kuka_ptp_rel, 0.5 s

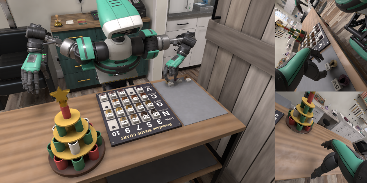R joints 79 131 -32 129 106 -73 35, 367 -436 1024, 1 -1 -100, 92 -38 1, 96, tips 15 -12 123, 21 106 124, 4 106 125, -13 107 122, -28 104 102. L joints 134 97 -95 135 122 -73 -47, 380 233 918, 18 1 -98, -11 99 -1, 37, tips 15 -21 124, 24 -73 125, 6 -73 125, -10 -40 66, -21 -39 59. Torso joints 115. Base. Camera 1183 -271 1503, -75 28 -60, 35 94 0

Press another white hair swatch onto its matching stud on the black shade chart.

R: PTP_REL {A1 0.13, A2 0.08, A3 -0.05, A4 0.01, A5 0.08, A6 -0.02, A7 -0.08}
L: PTP_REL {A1 1.05, A2 2.12, A3 -7.25, A4 2.05, A5 -4.46, A6 3.08, A7 -2.13}
L: GRIP(26.8)
L: SET_thumb({thumb_x 0.0, thumb_y -5.3, thumb_z 0.0})
L: SET_index({index_x 0.0, index_y 5.6, index_z 0.0})
L: SET_middle({middle_x 0.0, middle_y 6.9, middle_z 0.0})
